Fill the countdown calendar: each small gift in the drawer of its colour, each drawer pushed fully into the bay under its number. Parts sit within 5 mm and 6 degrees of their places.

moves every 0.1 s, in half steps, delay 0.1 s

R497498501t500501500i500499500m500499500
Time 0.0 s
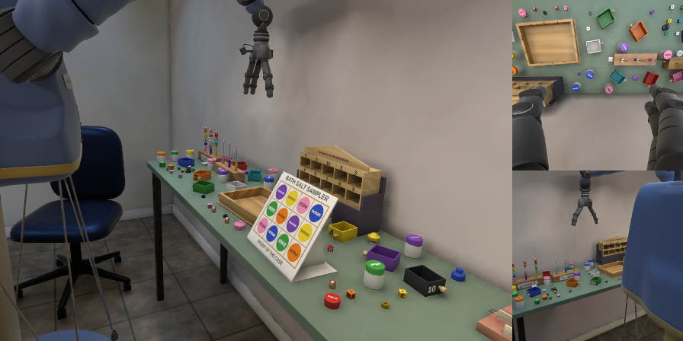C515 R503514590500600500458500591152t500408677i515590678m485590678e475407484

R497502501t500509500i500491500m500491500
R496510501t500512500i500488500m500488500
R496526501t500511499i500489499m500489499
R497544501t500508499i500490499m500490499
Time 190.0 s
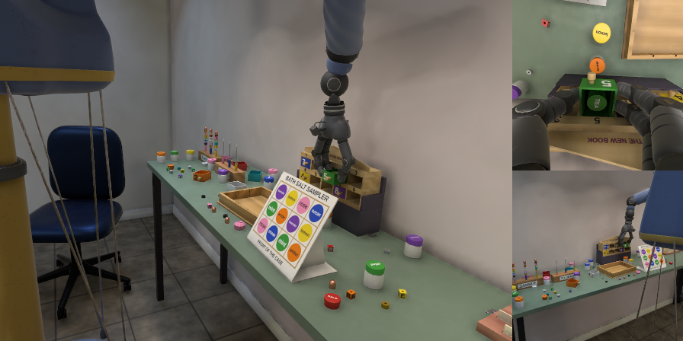C515 R561568501511599507453499588051t500463677i515536678m485536678e528433401

Rt500496500i500504500m500504500
Rt500497500i500503500
Ri500501500m500504500
R494496499
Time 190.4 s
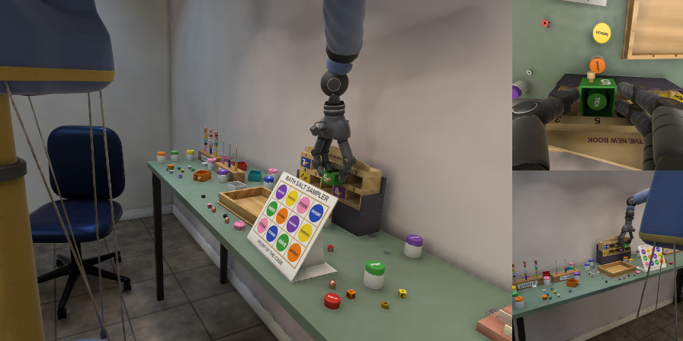C515 R561568501511599507453499588057t500459677i515540678m485538678e528433401

R485494494m500504500
R470492485m500504500
R450494473502498496500m500502500
R436496464504498492500t500499500m500499500
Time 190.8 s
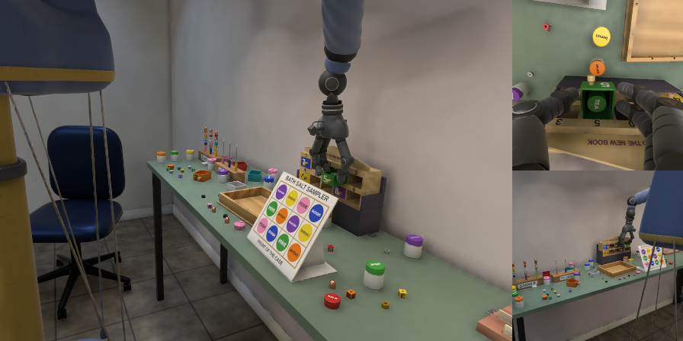C515 R555567498512599508452499588059t500459677i515540678m485542678e526433396

R440500463504500492500m500498500
R457502468504500492500e469502455
R484508461504498492500e466504451
R507510451504498492500
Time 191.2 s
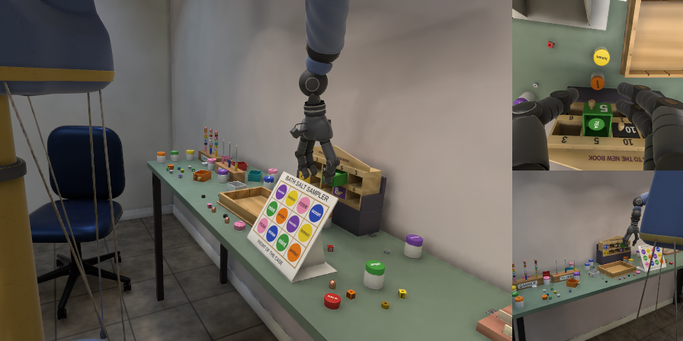C515 R547568491518598510452500588059t500459677i515540678m485541678e519433386

R518510452504500492500
R524510460502500493500
R528502483
R527498504
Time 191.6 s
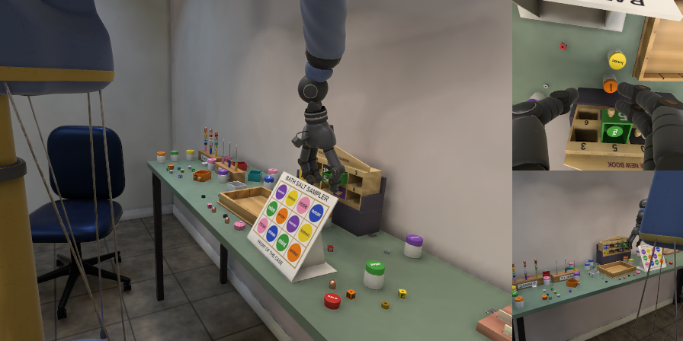C515 R552570482522597512451500587059t500458677i515540678m485540678e515432379

R525496516
R524496517
R528496516
R530498515m500499501
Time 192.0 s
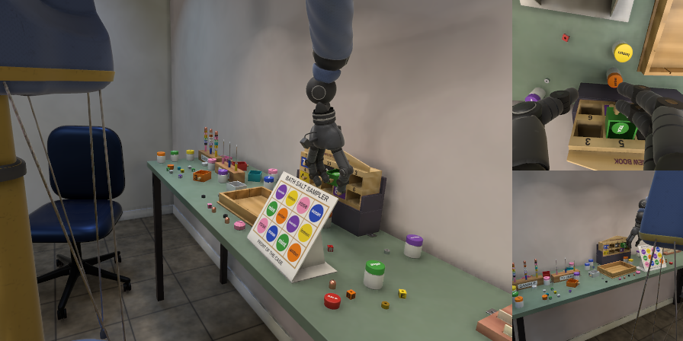C515 R557570485522597512450500587059t500458677i515540678m485541677e517432382

R531500516
R531502516
R527500517
R520496512
